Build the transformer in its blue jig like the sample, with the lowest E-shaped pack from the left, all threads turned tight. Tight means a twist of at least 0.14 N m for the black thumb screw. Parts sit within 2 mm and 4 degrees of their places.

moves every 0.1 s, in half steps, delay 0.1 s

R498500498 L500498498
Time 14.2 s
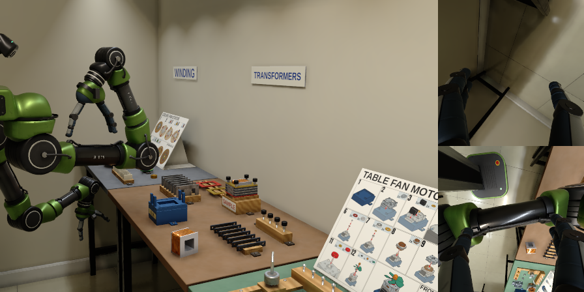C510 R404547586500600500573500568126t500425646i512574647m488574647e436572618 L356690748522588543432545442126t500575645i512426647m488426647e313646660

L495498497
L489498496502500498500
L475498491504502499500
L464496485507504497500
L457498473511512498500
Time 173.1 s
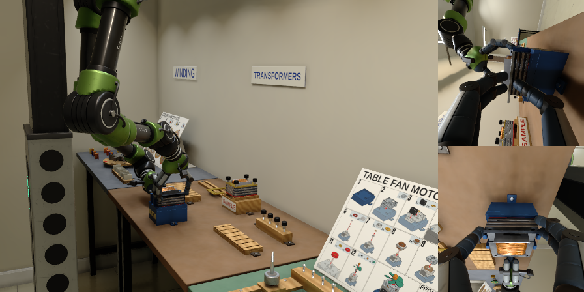C510 R466603604489597523415503448088t500446646i512548647m488554646e428525504 L452606631543498410501600498009t500513644i512487646m488487646e386534633

Rt500504500 L492508516545500522500i500499500m500499501
R497504501t500505500i500500499m500491500 L498510504541500517500m500499500
Rt500506501i500499500 L503508493530500512500
R499500502 L506504487t500501500
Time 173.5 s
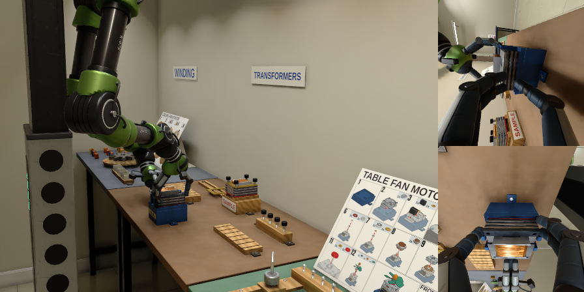C510 R465604604489597523415503448089t500446645i512549647m488554646e429525504 L451609633542525413489597523011t500515645i512486646m488486646e379532626

Rt500505500m500493500 L508502484507498503500
Rt500504500i500501500m500493501 L507502481
L507500481
L509500482500500500500
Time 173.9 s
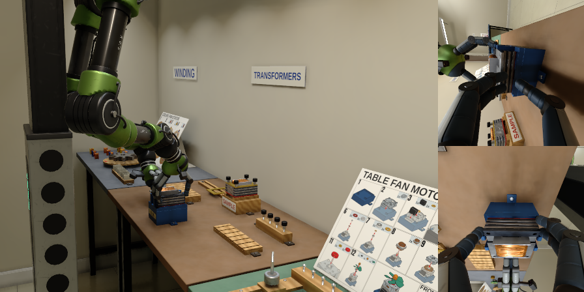C510 R465604604489597523415503448089t500446645i512549647m488554646e429525504 L452609631541531414487595528012t500516645i512486646m488486646e375531626

Ri500501500 L508500484
L508500484
Ri500501500m500493500 L507500486
L503498488
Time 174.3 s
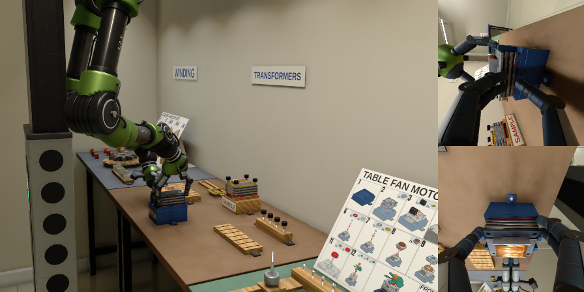C510 R465604604489597523415503448089t500446645i512550647m488554646e429525504 L453609628541531414487595528012t500516645i512486646m488486646e374531627

L502498492
hold
L501500498
hold
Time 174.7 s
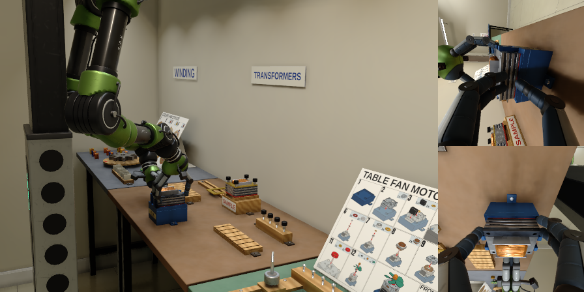C510 R465604604489597523415503448089t500446645i512550647m488554646e429525504 L454609627541531414487595528012t500516645i512486646m488486646e373531627

hold
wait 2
Rt500503500
R499500502
hold
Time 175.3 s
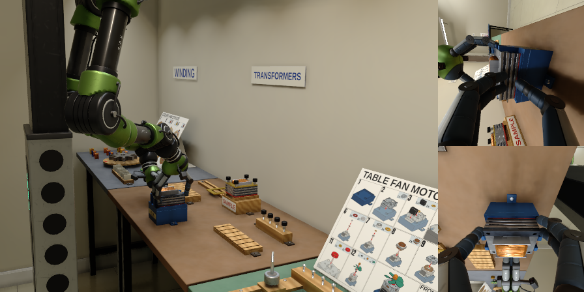C510 R465604604489597523415503448089t500445645i512550647m488554646e429525504 L454609627541531414487595528012t500516645i512486646m488486646e373531627

Rm500494501
Ri500501500
hold
hold
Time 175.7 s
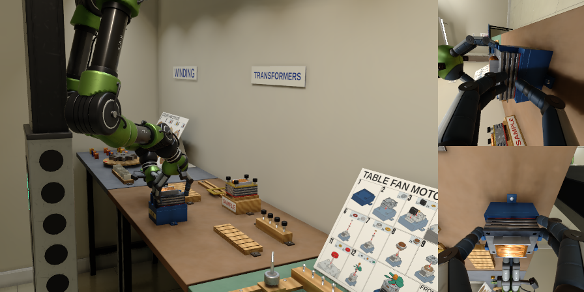C510 R465604604489597523415503448090t500445645i512551647m488554646e429525505 L454609627541531414487595528012t500516645i512486646m488486646e373531627

Rt500502500m500497500 L495496506
R500498500t500499500i500499500m500500499 L492492516
Rt500498500i500501500m500502500 L489486532498496504500
Rt500497500i500503500m500503500 L493484548495488506500t500505500i500495500m500495500
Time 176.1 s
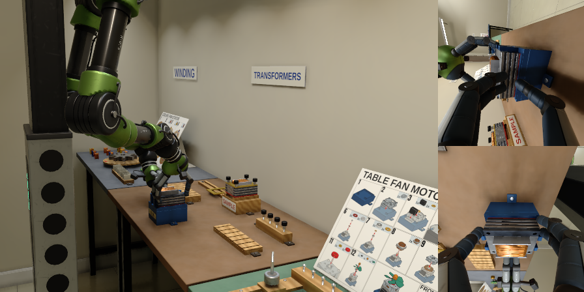C510 R465604604489597523415503447091t500445645i512551647m488555646e429525505 L453608628541531414487595528012t500516645i512486646m488486646e373531627

R501498498t500496500i500505500m500504500 L510486562486470515500t500513500i500486500m500486500
R501494498t500494500i500508500m500505500 L528490571476450526500t500521500i500479500m500479500
R503484495t500496501m500503501 L550496580466430539500t500525500i500474500m500475500
R505472489 L567500583458416546500t500525500i500474500m500474500
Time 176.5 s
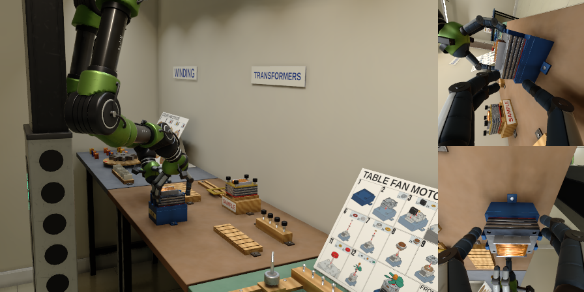C510 R466603604489597524415503448104t500439645i512558647m488561646e429525504 L457606640558528423469594511052t500536646i512466647m488466647e379532626

R513460482500502500500 L576504586456408550500
R526454479497506501500t500504500i500497500m500495500 L578504587455404552500
R552458479496516500500t500511500i500489500m500488500 L581504586455404552500
R582470482491526500500t500511500m500488500 L581506586453402551500
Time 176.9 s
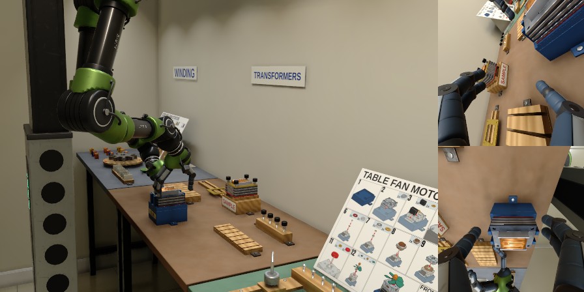C510 R469597602489597523414502449100t500441646i512558647m488558647e425524503 L469607653581531450450582471086t500552646i512449647m488449647e383533629

R616488485488536501500t500511500i500489500m500488500 L584506585453402551500t500501500
R641502488486544502500t500511500i500489500m500488500 L584508585452402553500
R655512488483548503500t500511500i500489500m500488500 L586508588452402553500
R661516489481550502500t500511500i500489500m500488500 L587508586452402553500
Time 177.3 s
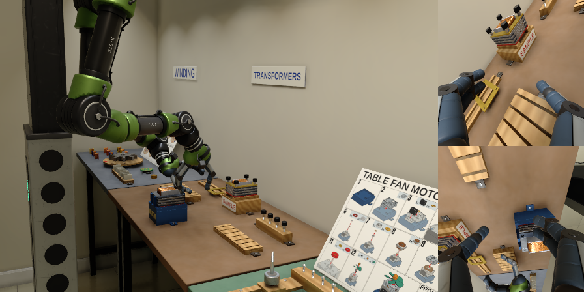C510 R488596599492598519405499468070t500455646i512543647m488543647e420527515 L483608668586549487459554426087t500553646i512449646m488448646e386534634

R664518488481552502500t500511500i500488500m500488500 L587506586453402551500
R664518488482552500500t500512500i500488500m500488500 L588506585453404551500
R662516487482552500500t500513500i500487500m500488500 L583510582454408549500
R659516488480550499500t500513500i500487500m500488500 L577512575459416544500
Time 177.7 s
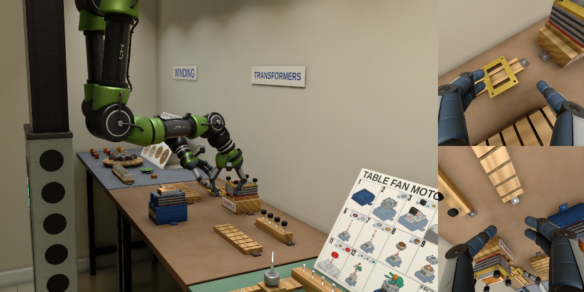C510 R518599597495599510400495501039t500471646i512528647m488527647e436534538 L500611686563576517502520402087t500553646i512448646m488448646e399535646

R645520490482546500500t500505499i500496499m500497500 L561518558467432535500
R624524491485540499500t500515494i500488496m500488496 L543522541477452524500
R588526493489530499500t500503499i500497499m500498499 L521522521487472514500
R554526495494518499500t500512496i500490497m500491497 L505516509
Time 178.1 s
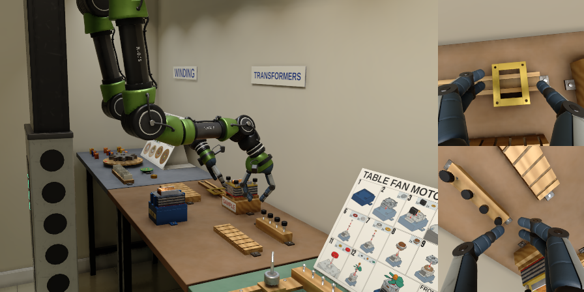C510 R539603595495600503403495523017t500483643i512517645m488517645e450534549 L508614694544587521530508405087t500553646i512448646m488448646e410533653

R524520496t500497503i500501502m500501502 L497508501
R508512497498504499500t500504499i500497500m500497500
Rt500495503i500503502m500503502
hold
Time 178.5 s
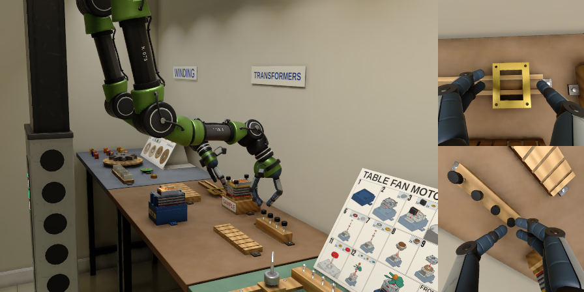C510 R543606594495600501404495529012t500486644i512515646m488515645e457533553 L508616694542588521533507406087t500553646i512448646m488448646e412533654

Ri500503501 L500500500
hold
Rt500499500i500501500
hold
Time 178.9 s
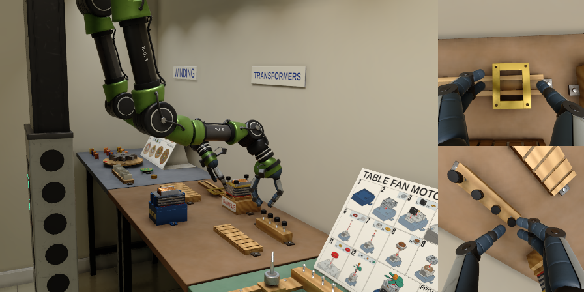C510 R544606595495600501404495529018t500482646i512517647m488517646e458533553 L508616695542588521533507406087t500553646i512448646m488448646e412533655

hold
hold
R498500499
hold
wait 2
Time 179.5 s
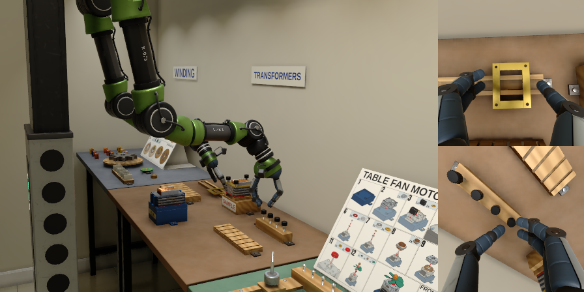C510 R544606595496600501404495529018t500482646i512517647m488517646e458533553 L508616695542588521533507406087t500553646i512448646m488448646e412533655

R498498499
hold
R496496498 L496498498
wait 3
L498500499
L498506499
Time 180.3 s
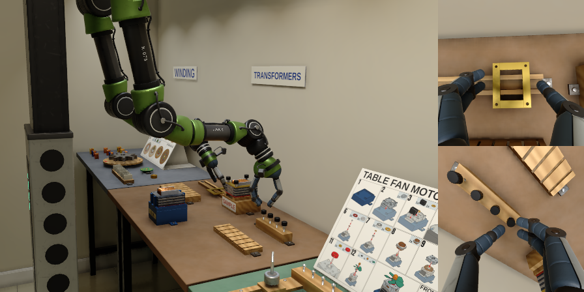C510 R543606595495600501404495529018t500482646i512517647m488517646e457533553 L508616694542588521533507406087t500553646i512448646m488448646e412533654

L498514499
L500520500
L500526500
L498528499
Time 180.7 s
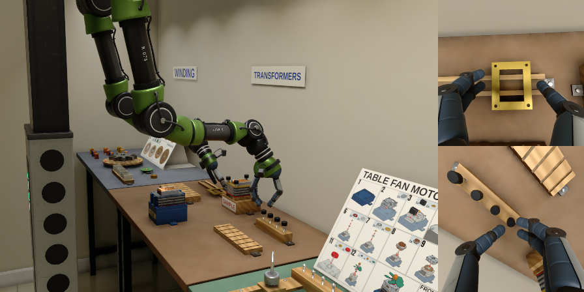C510 R543606595496600501404495529018t500481646i512517647m488517646e457533553 L508618695542588521533507406087t500553646i512448646m488448646e413533655

L497528496501500503500
L498522499t500496500i500505500m500505500
L498514499t500495500
L498508499500500500500t500495500i500505500m500506500
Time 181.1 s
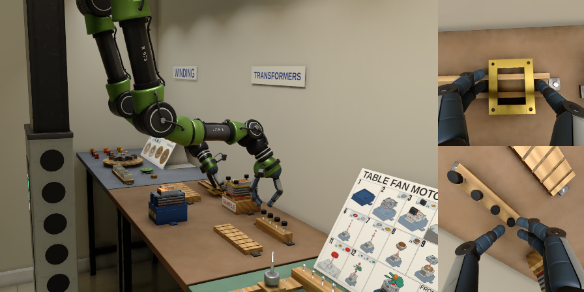C510 R543606595496600501404495529018t500482646i512517647m488517646e457533553 L508623695541589521533507406083t500551646i512451646m488450646e415532656

Lt500495500i500505500m500505500
Lt500496500i500503500m500503500
Lt500486500i500510500m500510500
Lt500477498i500516499m500517499
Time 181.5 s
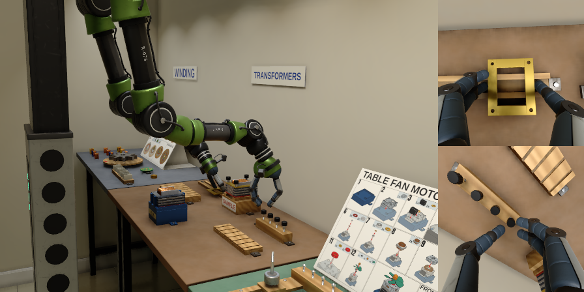C510 R543606595496600501404495529018t500482646i512517647m488517646e457533553 L508623694542588521533507406076t500548645i512456646m488454646e416532657

Lt500477497i500515499m500518499
Lt500480498
Lt500486499i500509499m500514499
Lt500490499i500507499m500511499
Lt500493500i500505500m500509500
L498498499t500495500i500503500m500507500
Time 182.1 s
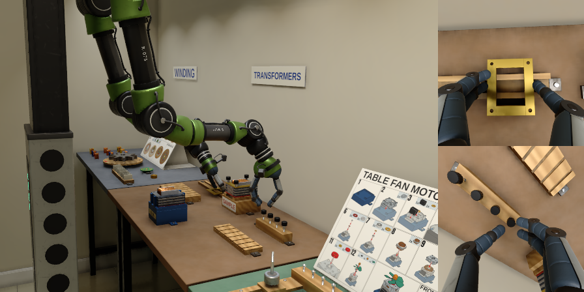C510 R543606595496600501404495529018t500482646i512517647m488517646e457533553 L508623695542588521533507406072t500546645i512458647m488454647e416532657

L498492499t500496500i500502500
L496480498m500506500
L498460499
L496444498m500507500
L499440497t500496500
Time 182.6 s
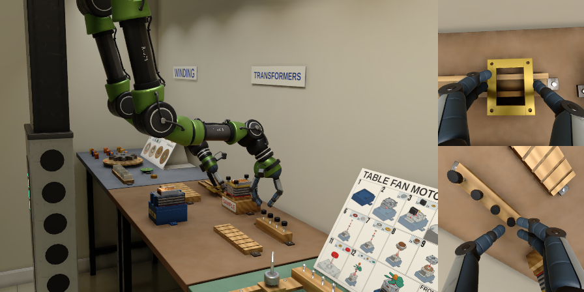C510 R543606595495600501404495529018t500482646i512517647m488517646e457533553 L508620695541589521533507406072t500546645i512460647m488453647e414532656

L499448497m500506500
L498466499t500497500i500499500
L500482500
hold
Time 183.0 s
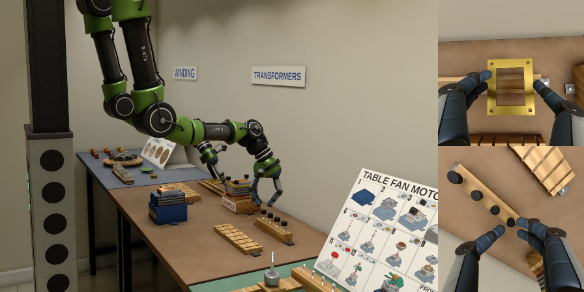C510 R543606595496600501404495529018t500482646i512517647m488517646e457533553 L508612694541589521533507406072t500546645i512460647m488453647e411533654

hold
Lt500496500i500501500m500508500
Lt500495500
L494494490
L484490477499500497500m500507500
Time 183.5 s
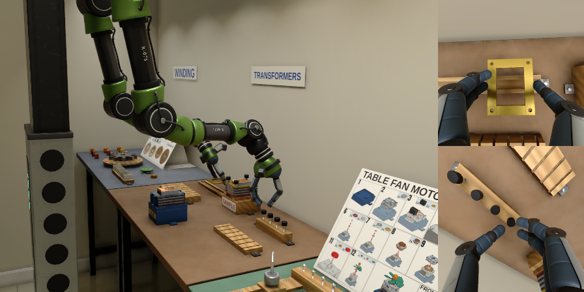C510 R543606595496600501404495529018t500482646i512517647m488517646e457533553 L508612695541589521533507406072t500546645i512460647m488454647e411533654

L472482453t500496500
L454472425498500495500m500506500
L439462400498500495500
L429456384499500493500i500499500
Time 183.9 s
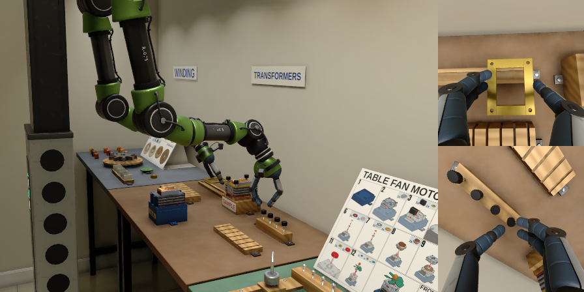C510 R543606595495600501404495529018t500482646i512517647m488517646e457533553 L503609686543588521533506406072t500546645i512460647m488454647e405534649

L424452377499502493500
L423450374497502492500
L422450371497502492500
L422452371497500492500i500501500m500508500
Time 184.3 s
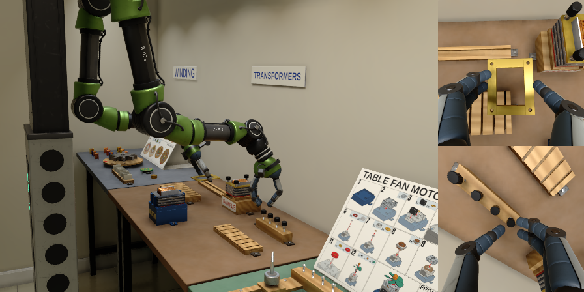C510 R543606594496600501404495529018t500482646i512517647m488517646e457533553 L491601666546586520533504406072t500546645i512460647m488453647e385534638

L422454371497500492500t500495500
L422456371497500492500
L422462371495502491500m500507500
L421468373496502489500
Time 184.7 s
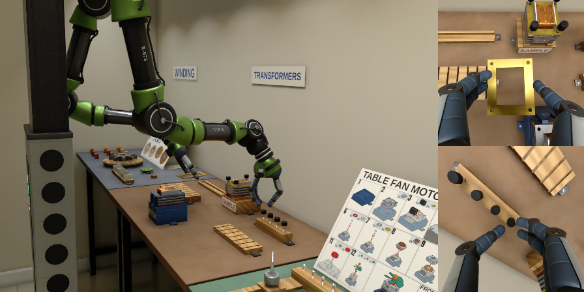C510 R543606595495600501404495529018t500481646i512517647m488517646e458533553 L479594644550585519534502406072t500546645i512460647m488454647e364529637

L423476379t500496501m500506500
L429482386497502492500i500499500
L438490394t500497500
L449502411496502494500t500494500i500501500m500509500
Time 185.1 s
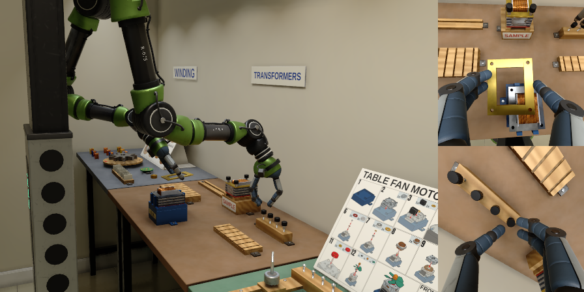C510 R543606595496600501404495529018t500482646i512517647m488517646e458533553 L466590625553583519533500406072t500546646i512460647m488454647e352523655

L462514431t500490499i500505500m500512499
R499500497 L474524457497500496500
L484528477m500510499
L492522489498500499500t500494500i500499500m500509500
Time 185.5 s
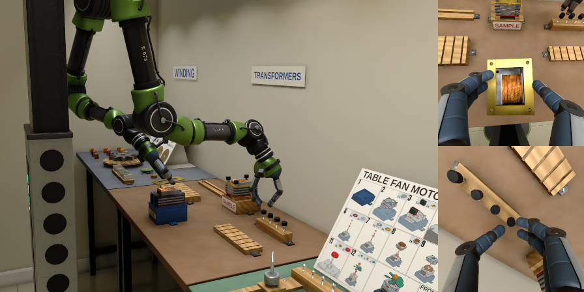C510 R543606595495600501404495529018t500481646i512517647m488517646e458533553 L461593614555581517533498406069t500545645i512464647m488453647e358523671

L495514496t500497500i500497500m500508500
Lt500498500i500496500m500507500
Lt500498500i500496500
Lt500498500m500506500
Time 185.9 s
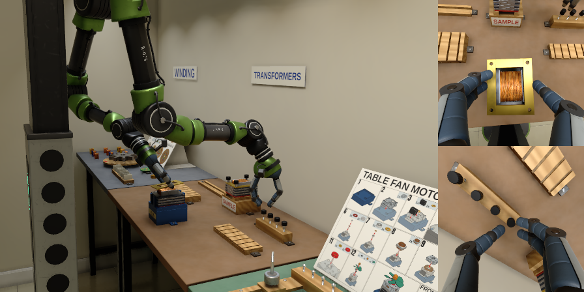C510 R543606595496600501404495529018t500482646i512517647m488517646e458533553 L460595614556581517533497406071t500545645i512461647m488453647e359523672

Lt500498500i500498500
Lt500496500i500501500m500508500
Lt500494500i500502500m500510500
Lt500493500i500503500m500511500
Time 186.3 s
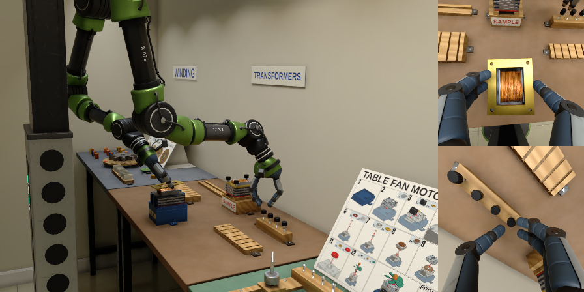C510 R543606595496600501404495529018t500481646i512517647m488517646e458533553 L460595614555582517533497406072t500546645i512460647m488453647e359523672

Lm500510499
Lt500494500i500501500m500508500
Lt500496500i500499500m500507500
Lt500497500i500498500m500506500
Lt500498500i500497500
L499500497502500501500m500505500
L497502496t500496500i500499500m500508500
L497504496501500503500t500493500i500503500m500510499
